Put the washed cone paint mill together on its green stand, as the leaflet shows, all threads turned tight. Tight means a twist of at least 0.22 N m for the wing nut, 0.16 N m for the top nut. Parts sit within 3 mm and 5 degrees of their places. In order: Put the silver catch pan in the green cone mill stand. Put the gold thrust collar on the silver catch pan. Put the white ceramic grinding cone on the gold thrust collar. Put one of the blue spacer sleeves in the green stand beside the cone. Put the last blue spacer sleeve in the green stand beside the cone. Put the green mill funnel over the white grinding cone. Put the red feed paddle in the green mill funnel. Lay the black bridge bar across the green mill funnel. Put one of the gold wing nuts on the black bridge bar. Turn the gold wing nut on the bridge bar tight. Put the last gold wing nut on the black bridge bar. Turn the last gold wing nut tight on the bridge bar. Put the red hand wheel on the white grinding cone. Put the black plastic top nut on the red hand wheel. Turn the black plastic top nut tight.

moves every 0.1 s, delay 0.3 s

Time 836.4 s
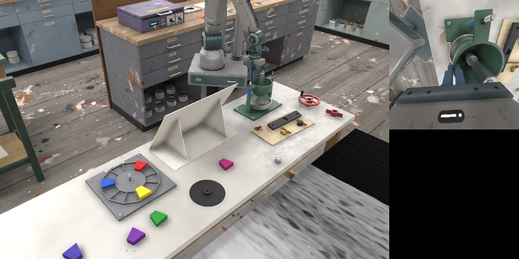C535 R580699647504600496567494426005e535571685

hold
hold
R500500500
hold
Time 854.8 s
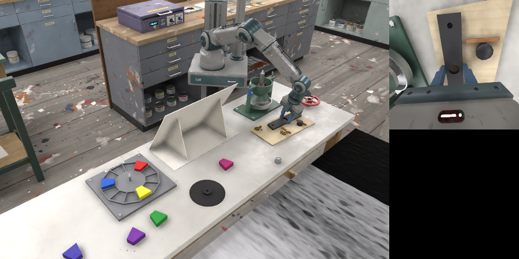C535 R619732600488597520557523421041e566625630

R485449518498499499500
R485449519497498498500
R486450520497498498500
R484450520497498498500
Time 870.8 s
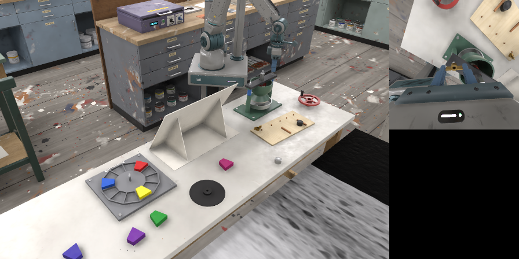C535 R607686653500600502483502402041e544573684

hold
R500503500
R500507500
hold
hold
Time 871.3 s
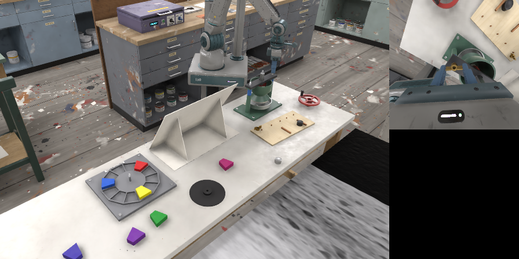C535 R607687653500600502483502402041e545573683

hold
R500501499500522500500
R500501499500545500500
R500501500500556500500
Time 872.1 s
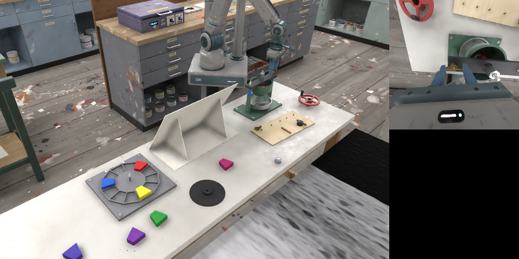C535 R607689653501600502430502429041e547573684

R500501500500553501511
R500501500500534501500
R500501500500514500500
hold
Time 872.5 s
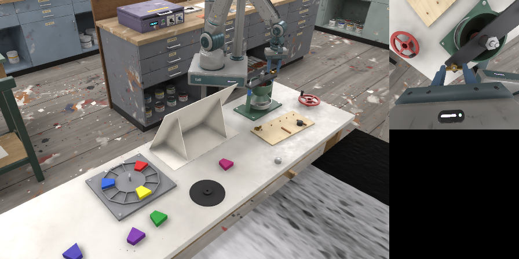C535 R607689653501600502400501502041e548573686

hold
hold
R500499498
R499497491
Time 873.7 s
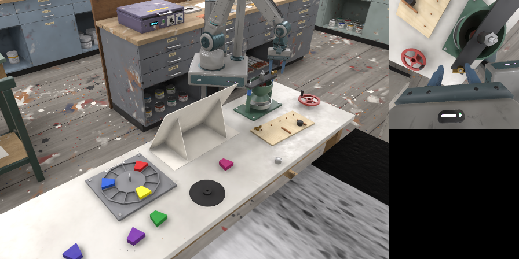C535 R610688650501600502401501517051e550574685

R515500509500485500500
R516500500500485499500
R516500493500485499500
R510500486501485500500
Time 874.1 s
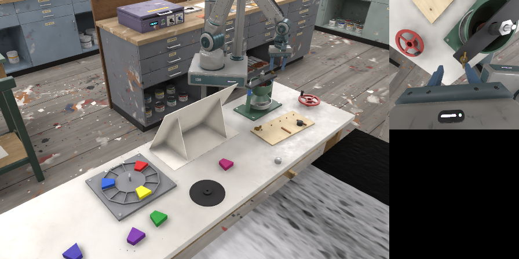C535 R614688658500600502400500495052e551574687

R504500482500485500500
R496501482500485499500
R489501487500485499500
R483500495500485500500
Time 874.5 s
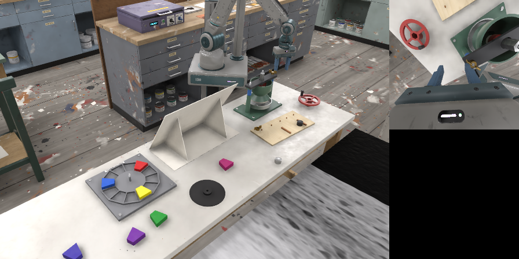C535 R619688655500600503404501474052e554576683

R481500502499485500500
R480500510499485500500
R481500517500485500500
R486500522500486500500
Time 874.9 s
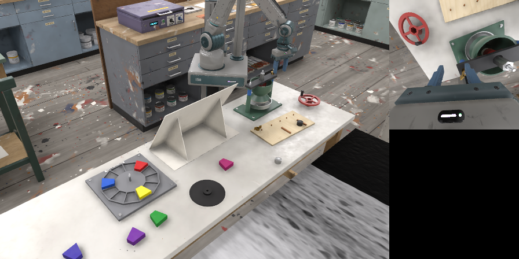C535 R615688651501600503412502453051e552576681

R492500523500486500500
R501500521500485501500
R508499516500485501500
R514499509500485500500
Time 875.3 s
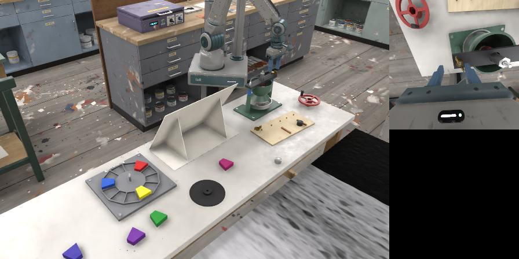C535 R609688657501600502422502438052e547573686

R517500502500485499500
R516500494501485499500
R514500488500485499500
R507501484500485500500
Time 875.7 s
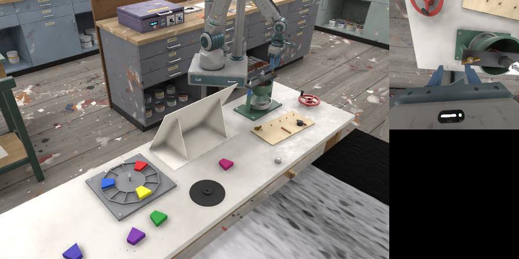C535 R611688663500600502439501421052e547573688

R498501484500485500500
R488500486500485500500
R482500490500485499500
R477500496500485499500
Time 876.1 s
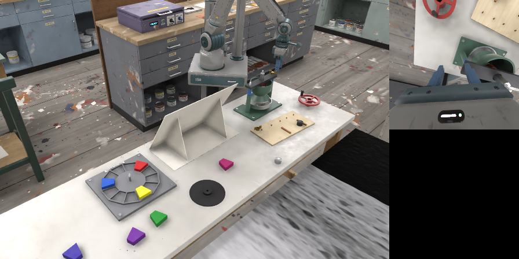C535 R615688659500600502457502410051e550575683

R474500502499485500500
R476501509499486501500
R480500514500486500500
R490500516500485500500
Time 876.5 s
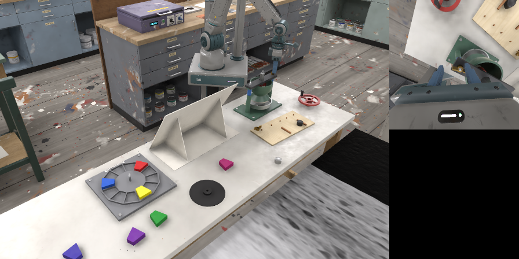C535 R609688656502600503478503402051e546574683

R498500516500485500500
R506500515500485500500
R513499512500485500500
R517500505500485500500
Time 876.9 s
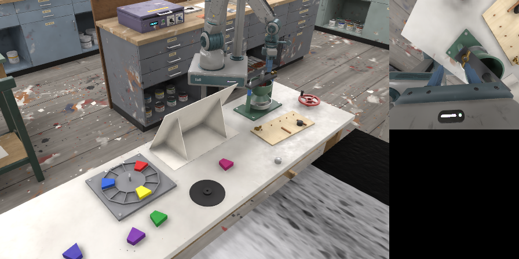C535 R602688660501600502497502400052e541571688

R518500498501485500500
R514500491501485500500
R508500485500485499500
R499501482500485499500
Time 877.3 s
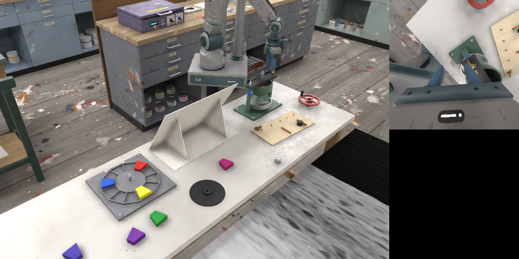C535 R606688664500600502521502402051e543572688

R492501480500485499500
R483501482500485500500
R478500486499485500500
R476500493499486500500
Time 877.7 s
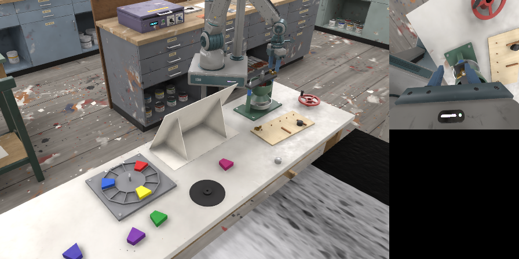C535 R609689659501600503542502409051e545573683

R477500500500486500500
R483501508500485500500
R489500512500485500500
R496500516500486501500
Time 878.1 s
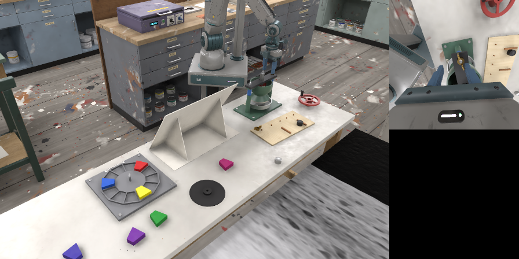C535 R600689654501600502560501420052e540573683

R504500517500486501500
R511500513500485500500
R515500509500485500500
R517500500500485499500
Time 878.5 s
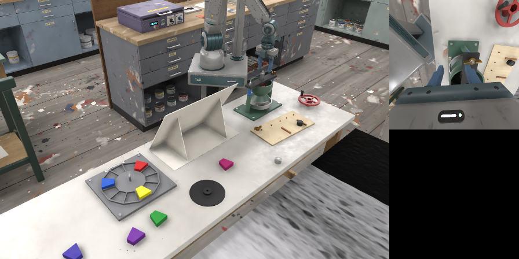C535 R597689659501600502575501434052e538571688

R515500491501485499500
R510500483501485500500
R505501478500485500500
R498501476499485499500
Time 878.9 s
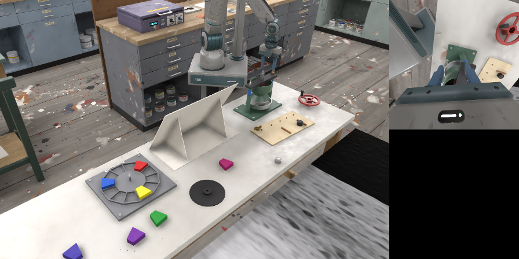C535 R602689661501600502588500452051e540572686

R492501476499486499500
R492500484500491500500
hold
R500500500
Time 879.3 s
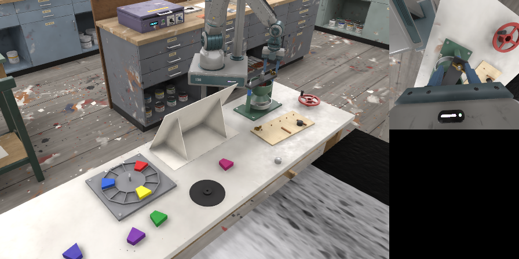C535 R604689653501600502596500473052e540574679

hold
R501501500
R509504505
R517506509
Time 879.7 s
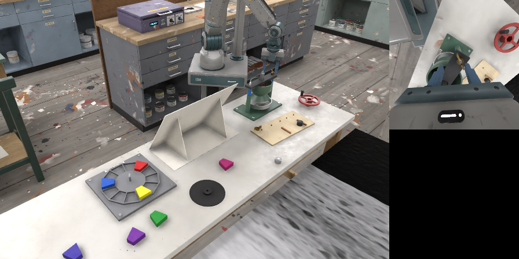C535 R602689650501600502598500478052e539574677

R514505508
hold
hold
R500500500500500500460
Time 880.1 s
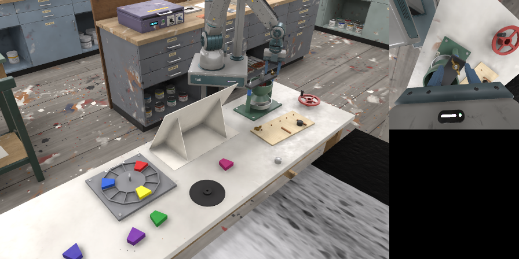C535 R607691652500600503598500478052e542575675

R501500500500500500460
R500500500500500500460
R500500500500500499483
R500500500500504500500
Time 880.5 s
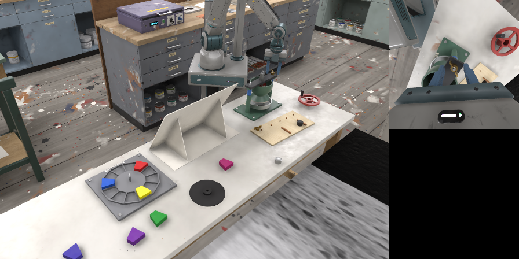C535 R607691653500600502597500478031e543576674

R500500500500522500500
R500500500500543500500
R500499500500554500500
R500499500500556501500
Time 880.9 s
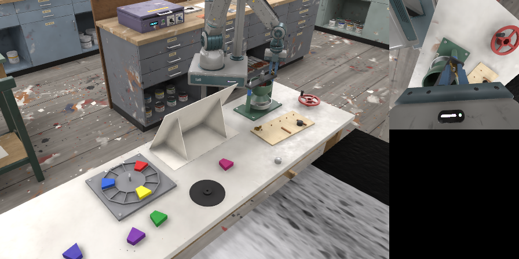C535 R607691653501600502596500473016e543576674

R500499500500557501500
R501499500500554501500
R501499500500535500500
hold
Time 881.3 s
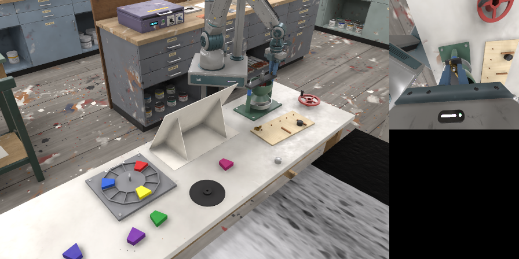C535 R607691653501600502551502414016e545575678

R500499500500504500500
hold
hold
hold
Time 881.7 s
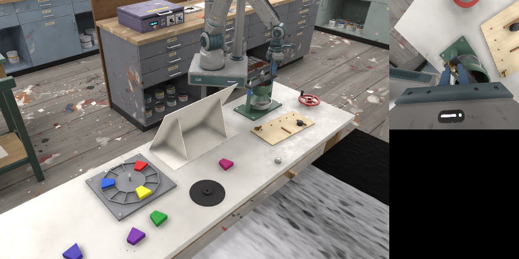C535 R607691653501600502515502401016e546574680

hold
hold
R500498500
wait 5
R500498500500502500538
hold
hold
hold
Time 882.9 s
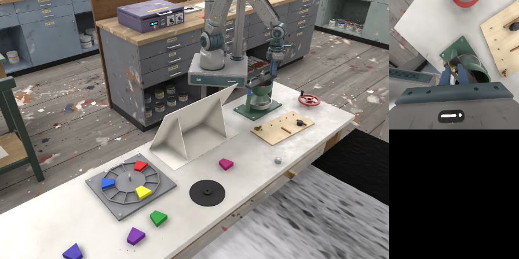C535 R607691653501600502514502401019e546574680

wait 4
R500501500
hold
hold
hold
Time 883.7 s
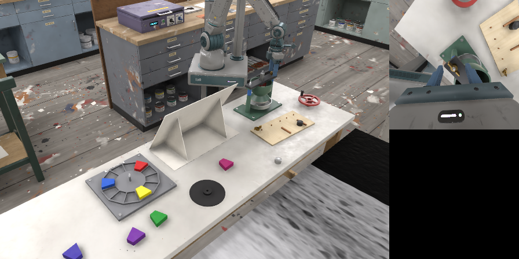C535 R607691653501600502512502401054e546574681

R498487497
R496474492500501500500
R492469481500506500500
R489472471500512500500
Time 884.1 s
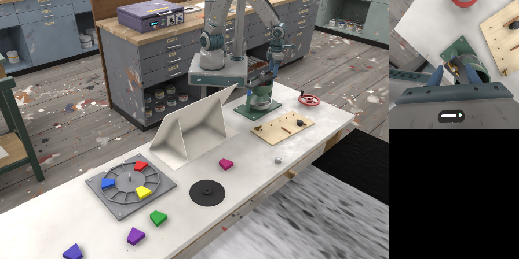C535 R607691653501600502512502401054e546574680

R487478465500516500500
R486483466500518501500
R486487466499519501500
R487490465499519501500
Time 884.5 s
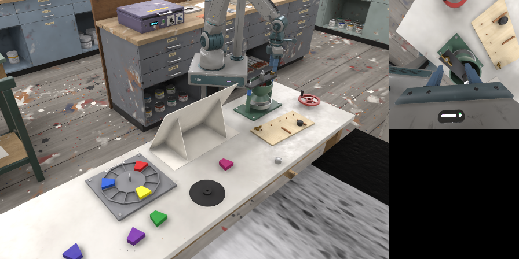C535 R604680645501600502504502400054e542572684

R487498466499519500500
R486507466500519500500
R486516466500519500500
R487522465499519500500
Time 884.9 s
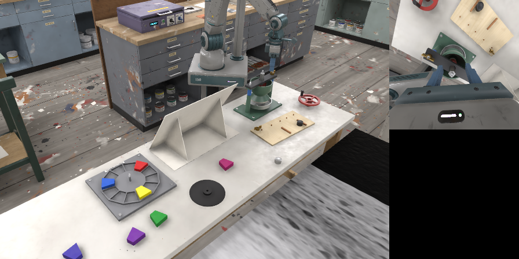C535 R599674631500600501477501403054e540573682

R487527466499520500500
R487531466499520500500
R487536466499519501500
R487540466499518501500
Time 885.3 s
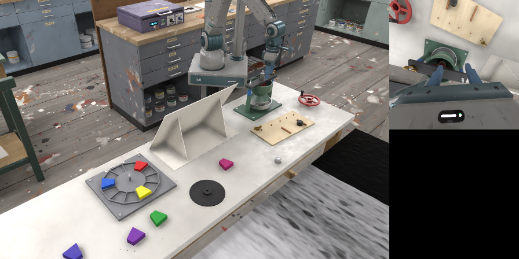C535 R593680616501600501451501413054e542576673

R488543466500518500500
R487543466499519499500
R487544466499519500500
R488542468499518500500
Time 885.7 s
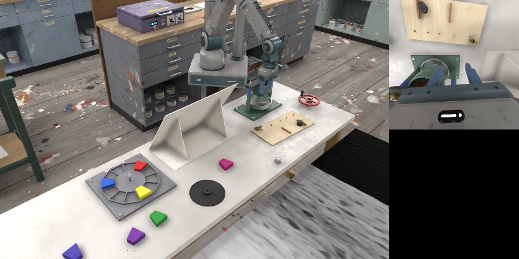C535 R588694602500600501429500430054e546584660

R490537473499513500500
R491529479499507500500
R494520486499503500500
R497512491
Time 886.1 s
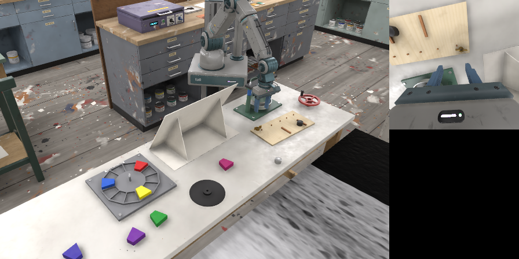C535 R583713588500600501413500451054e550596645

R499505496
R499501499
hold
R500500500
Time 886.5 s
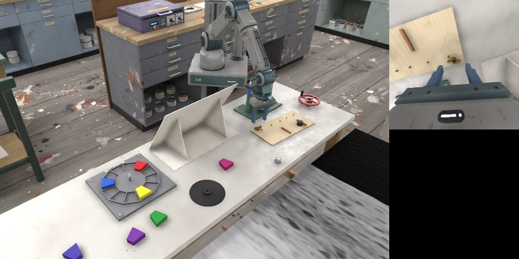C535 R581722581500600500409500458054e551603639

hold
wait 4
R501510501501501500500
R501520502501502499500
R501524501
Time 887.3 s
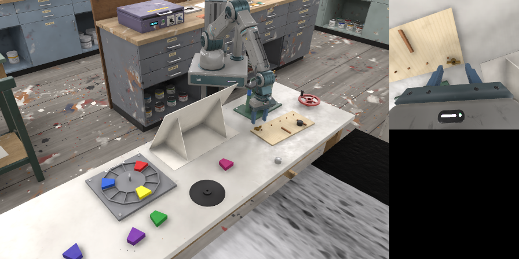C535 R580723581500600500409500458054e551603638

R500519500500501500500
R500511500
hold
hold
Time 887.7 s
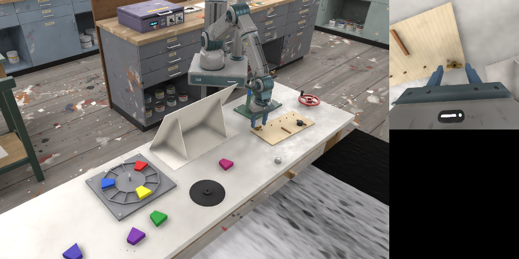C535 R581730581500600501409501459054e551607636

R499500501500500500460
R500500500500500500460
R500500500500500500460
hold
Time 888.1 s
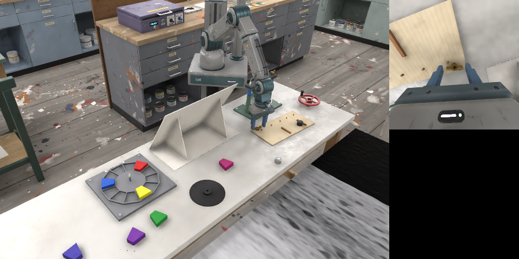C535 R581732581500600501409500460052e552608635

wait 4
R499485502
R499469505
R498457513500496500500
R496454521500491500500
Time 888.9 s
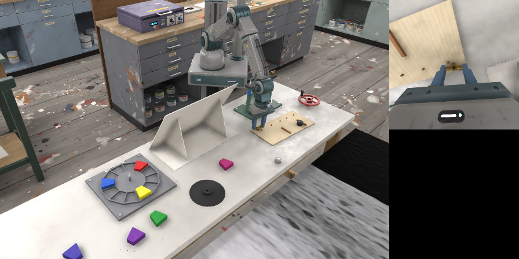C535 R581732581500600501409500460041e552608635

R495455524500486500500
R495458524501483500500
R495460522501482500500
R495461522501482500500
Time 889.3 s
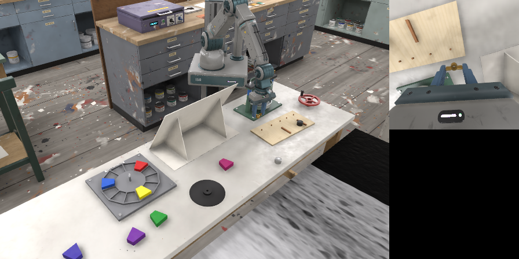C535 R580714587500600500412500452041e549597643

R495461523500481500500
R496462523500481501500
R495467522501481501500
R496472522501481500500
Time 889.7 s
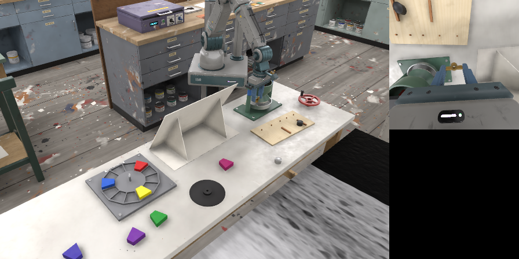C535 R577697597501600500428500431041e542586655

R495478522500482500500
R495483522500482500500
R496490522500481500500
R496496522501481500500
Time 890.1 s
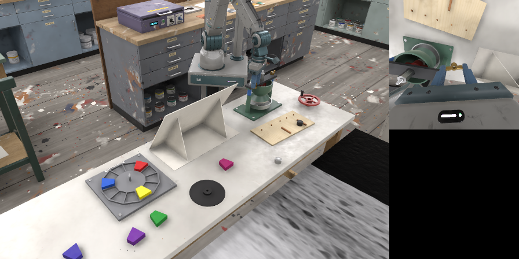C535 R576684606500600500450500413041e536578668

R496501521501484500500
R496503519500489500500
R497504516500494500500
R497503512
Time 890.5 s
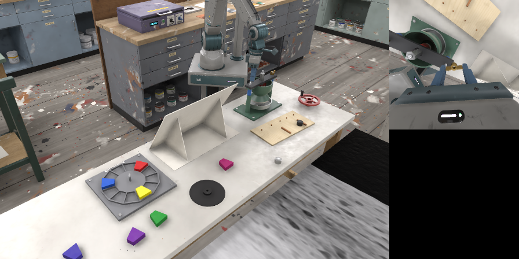C535 R574680615500600500475500403041e533574677

R498503506
R499501502
hold
hold
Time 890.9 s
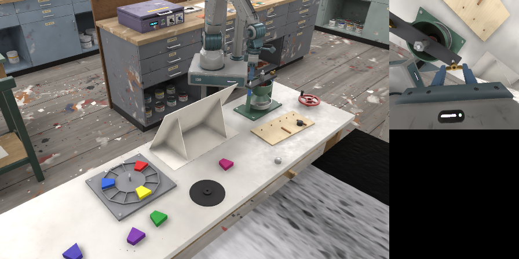C535 R572682621500600500482500402041e533572682

R500500500
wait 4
R501503500
R501506501
R501509501
R501509500
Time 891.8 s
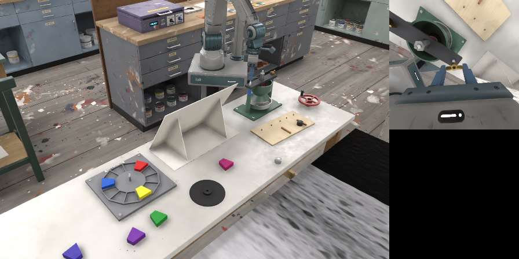C535 R572682622500600500482500402041e533572682

R501508500
R500507500
hold
R500502500
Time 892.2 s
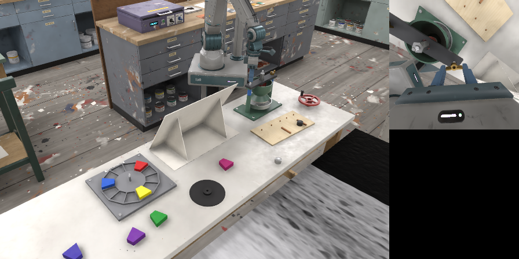C535 R573685622500600500482500402041e533573680

hold
hold
R500503500
R500506500
R500506500
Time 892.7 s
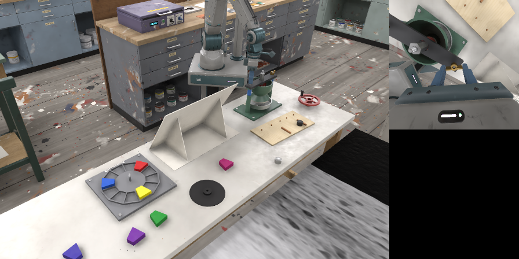C535 R573687622500600500482500402041e533573679

hold
hold
R501503500500522500500
R501503500500545500500
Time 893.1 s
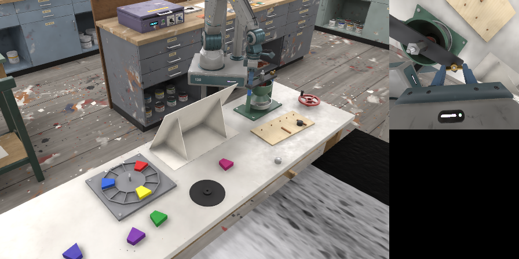C535 R573689622500600500482500402041e533573678

R501503500500555500500
R501503500500556499500
R501502500499557499500
R501502500499557500500
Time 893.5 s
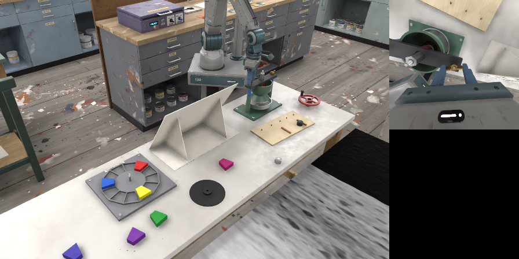C535 R573689622500600500445500416041e534573678

R501502500500557500500
R501502500500553500511
R501502500499535500500
R500501502
